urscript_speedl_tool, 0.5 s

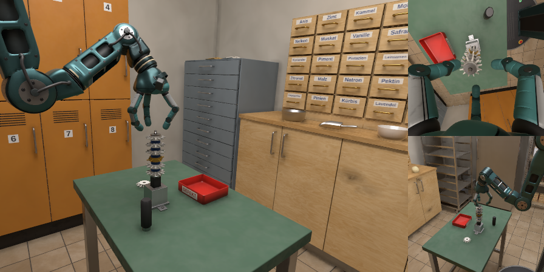R -145 139 699, 0 100 0, -100 0 9, 65, tips 0 -41 147, 35 20 147, -35 20 147. Base. Camera 391, 1 23 97, 100 -4 0

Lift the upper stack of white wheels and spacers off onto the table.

speedl(in_tool([-0.015, -0.010, 0.128, 0.00, 0.01, -0.02]), a=5)
rq_move(143)
set_thumb([0.000, 0.000, 0.000])
set_index([0.000, 0.000, 0.000])
set_middle([0.000, 0.000, 0.000])
set_base([0.000, 0.000, 0.000])
